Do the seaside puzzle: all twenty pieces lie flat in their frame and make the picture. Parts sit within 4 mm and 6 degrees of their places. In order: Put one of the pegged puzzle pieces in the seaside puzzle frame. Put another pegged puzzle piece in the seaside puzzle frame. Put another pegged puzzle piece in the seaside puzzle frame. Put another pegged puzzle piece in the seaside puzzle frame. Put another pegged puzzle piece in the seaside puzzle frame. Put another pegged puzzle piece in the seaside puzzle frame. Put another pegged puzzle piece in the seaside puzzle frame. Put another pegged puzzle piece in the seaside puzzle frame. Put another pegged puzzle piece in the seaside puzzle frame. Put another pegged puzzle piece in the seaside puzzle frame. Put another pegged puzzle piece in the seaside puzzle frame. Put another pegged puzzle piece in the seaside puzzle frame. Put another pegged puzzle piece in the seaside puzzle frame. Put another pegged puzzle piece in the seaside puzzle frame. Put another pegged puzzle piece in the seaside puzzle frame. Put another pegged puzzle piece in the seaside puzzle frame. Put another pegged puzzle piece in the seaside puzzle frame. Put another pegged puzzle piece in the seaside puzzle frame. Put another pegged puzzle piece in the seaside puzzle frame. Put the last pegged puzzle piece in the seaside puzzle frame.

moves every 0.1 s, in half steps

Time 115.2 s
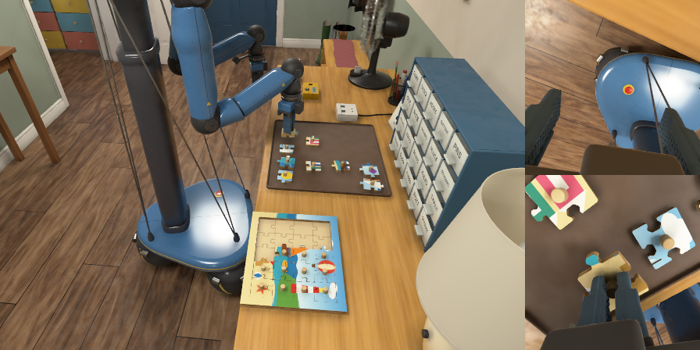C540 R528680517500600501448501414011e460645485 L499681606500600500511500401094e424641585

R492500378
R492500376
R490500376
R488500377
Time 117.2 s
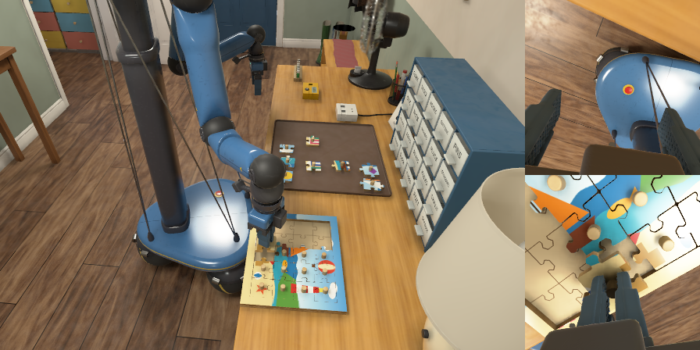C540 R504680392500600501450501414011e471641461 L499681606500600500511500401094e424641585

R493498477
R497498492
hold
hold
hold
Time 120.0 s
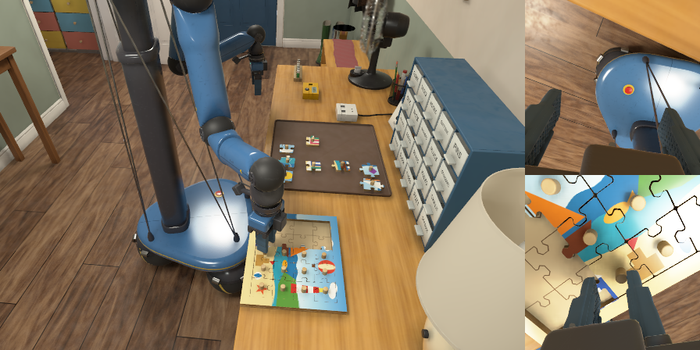C540 R505682393500600500450500414028e471641462 L499681606500600500511500401094e424641585

R530498585
R534500605
R535500617
R534500621
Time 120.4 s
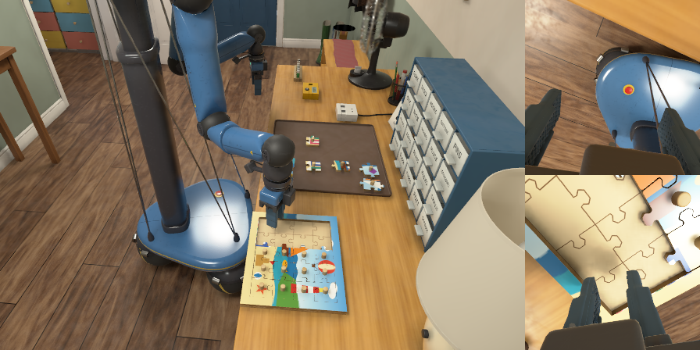C540 R511681411499600500450499413028e466644476 L499681606500600500511500401094e424641585

R532500621
R530500621
R528500624502502498500
R526500624
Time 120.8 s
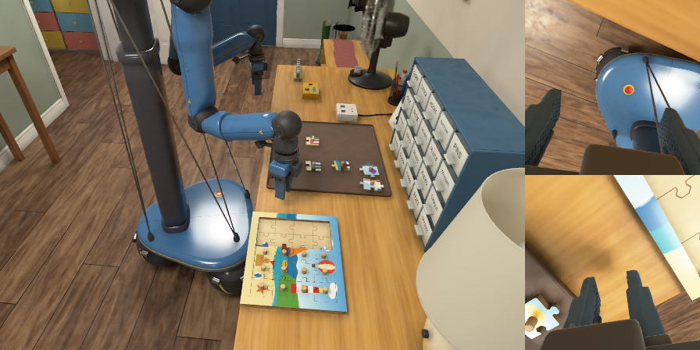C540 R519681441500600499449499414028e457645487 L499681606500600500511500401094e424641585

R522500624
R520502625
R518502627
R516500627
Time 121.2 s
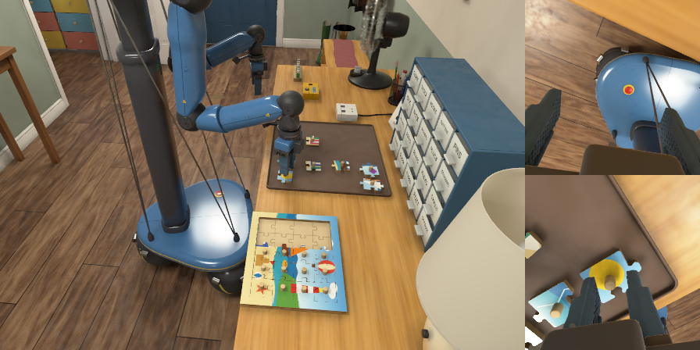C540 R522681465500600499449499414028e448644487 L499681606500600500511500401094e424641585

R514500625502502500500
R512500623
R508502610
R504504592
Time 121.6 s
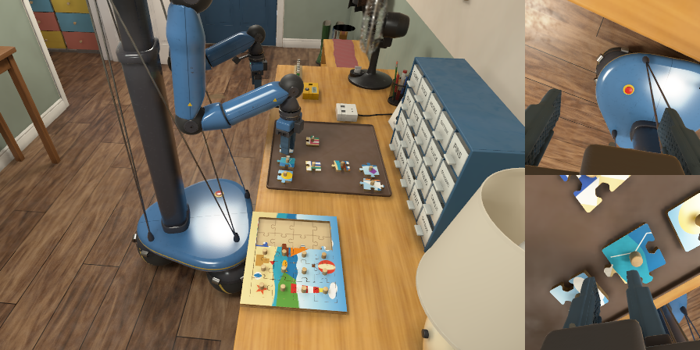C540 R525681495500600499448499414028e449644483 L499681606500600500511500401094e424641585

R503506564
R504506536
R502504516
hold
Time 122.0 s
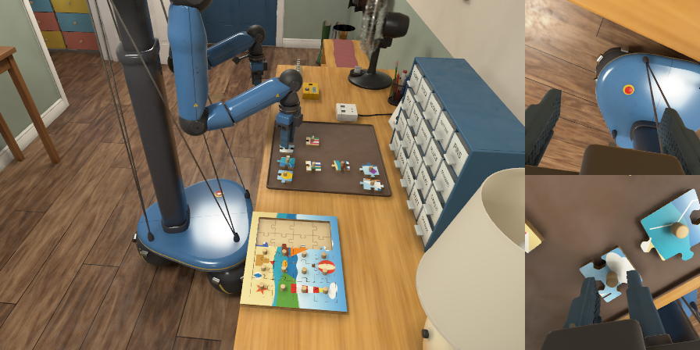C540 R525683504500600499448499414028e452644482 L499681606500600500511500401094e424641585

hold
hold
R502506500
R500514500
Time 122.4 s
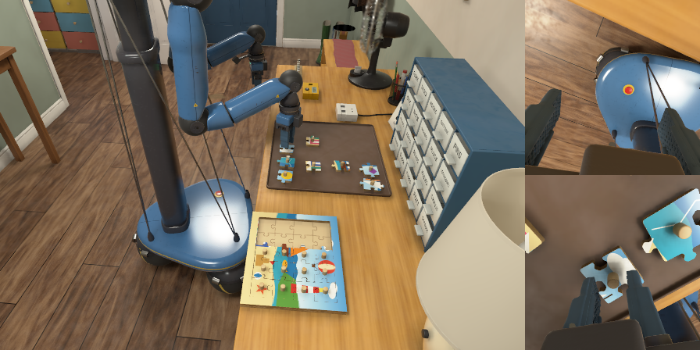C540 R526684504500600500448500414028e451644482 L499681606500600500511500401094e424641585

R500518500
R500518500
R500512500
R500508500500500500472
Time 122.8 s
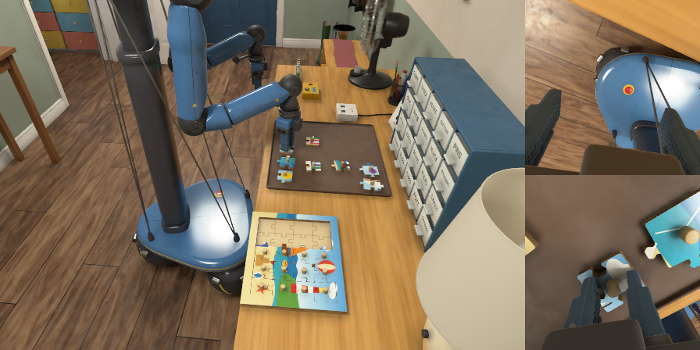C540 R525687504500600500448500414028e451644482 L499681606500600500511500401094e424641585

hold
hold
hold
hold
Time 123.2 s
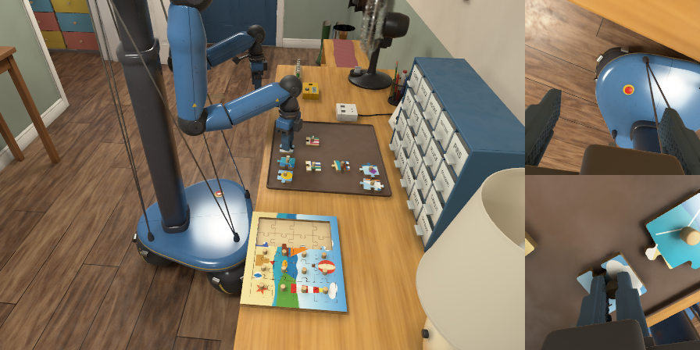C540 R526687504500600500448500414011e451644482 L499681606500600500511500401094e424641585

hold
hold
R500492500
R500482500
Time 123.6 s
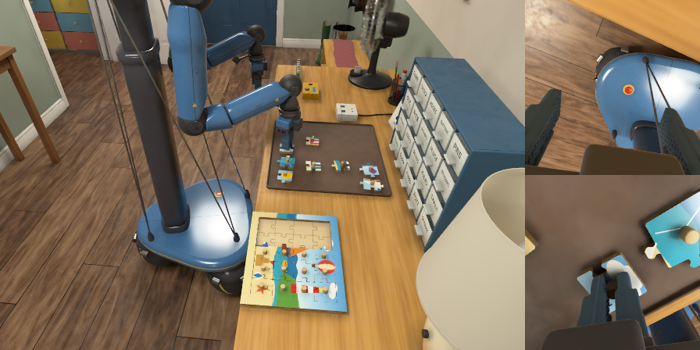C540 R525686504500600500448500414011e451644482 L499681606500600500511500401094e424641585

R500470496500498500500
R501462490500496500500
R505472469500488500500
R510488445500476500500
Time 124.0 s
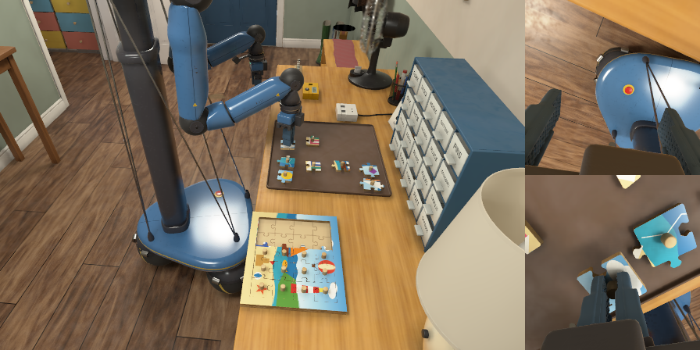C540 R526680499500600500455500411011e452644482 L499681606500600500511500401094e424641585

R513498418500464500500
R515500398498456500500
R517500387498452500500
R519500381498450500500
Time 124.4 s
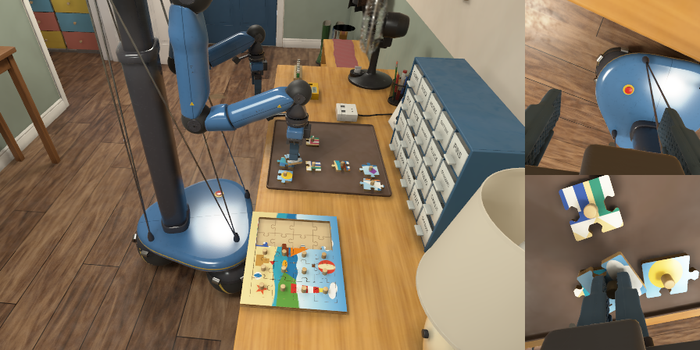C540 R529680480500600501482501402011e453645485 L499681606500600500511500401094e424641585

R519500379498450500500
R519500381496448500500
R519500381496448498500
R519500379498450498500
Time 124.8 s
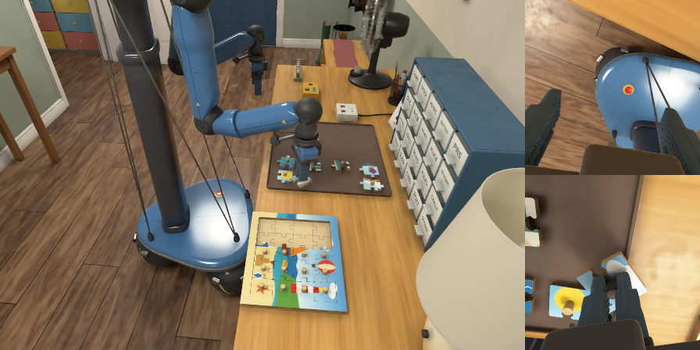C540 R534680451500600501525501403011e463645483 L499681606500600500511500401094e424641585

R519500379498448500500
R519498381498448500500
R521498381498448500500
R521500379498450500500
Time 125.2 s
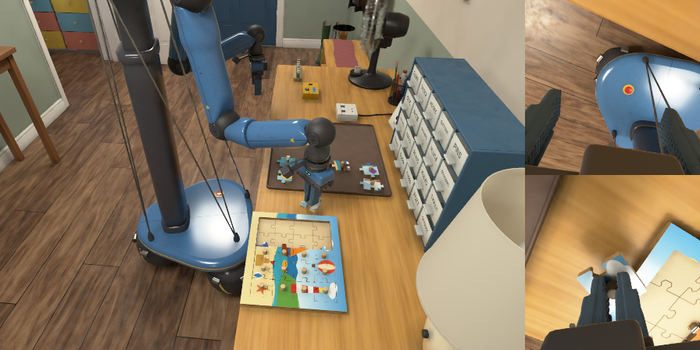C540 R537680428500600501557501418011e475643473 L499681606500600500511500401094e424641585

R519500381498450500500
R517498387498452498500
R515498406498458498500
R512498428496468500500
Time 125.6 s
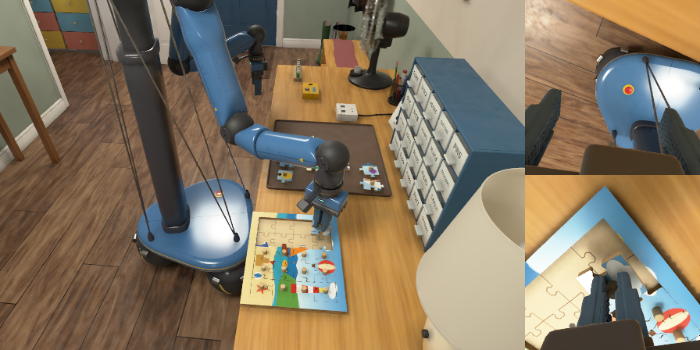C540 R541680402500600501583500445011e485637459 L499681606500600500511500401094e424641585

R507498455496480500500
R503498477498490500500
hold
hold
R502500500
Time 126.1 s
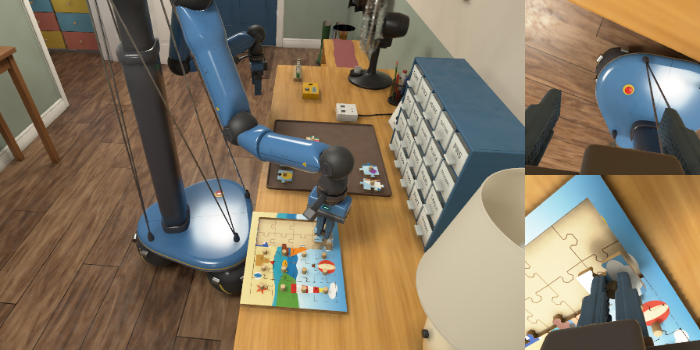C540 R542680398500600500587500450011e488635455 L499681606500600500511500401094e424641585

hold
R500500500
R500508500
R500516500
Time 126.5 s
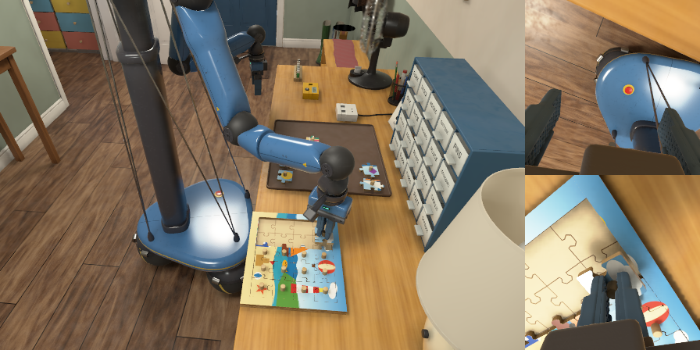C540 R542681398500600500587500450011e488635455 L499681606500600500511500401094e424641585

R500520500
R500520500
R500518500
R500514500
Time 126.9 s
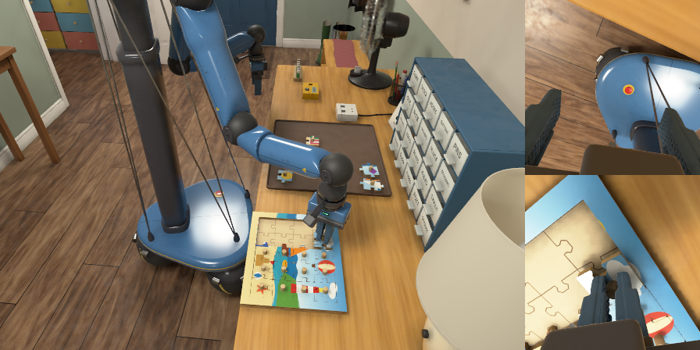C540 R542685398500600500587500450011e488635455 L499681606500600500511500401094e424641585

R500510500
R500508500
hold
R500502502
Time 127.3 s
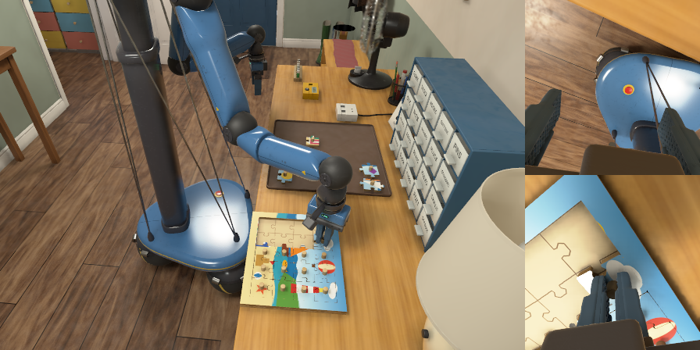C540 R542687398500600500587500450011e487635455 L499681606500600500511500401094e424641585

hold
hold
R500500500500500500517
hold
hold
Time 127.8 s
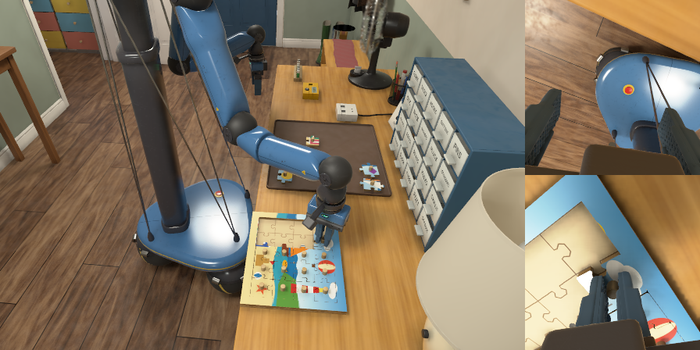C540 R542687398500600500587500450020e487636456 L499681606500600500511500401094e424641585

hold
hold
hold
R498494500
R498488500
